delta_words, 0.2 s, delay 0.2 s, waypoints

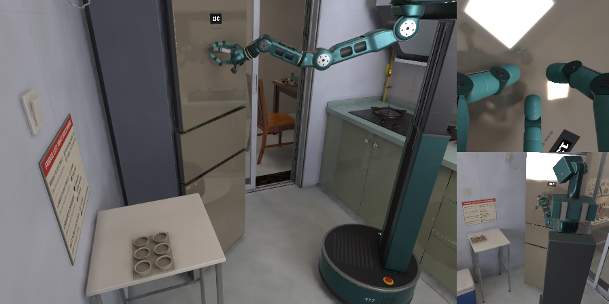R -76 142 1424, -98 -16 15, 12 -96 -24, 31, tips 0 -23 153, 21 12 153, -21 12 152. Base. Camera 1529, -1 42 91, 100 2 0

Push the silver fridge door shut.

R left 14 up 8 away 14 tipaway 4 tipright 1 open 1t500500500i499500500m500500500 B500500500
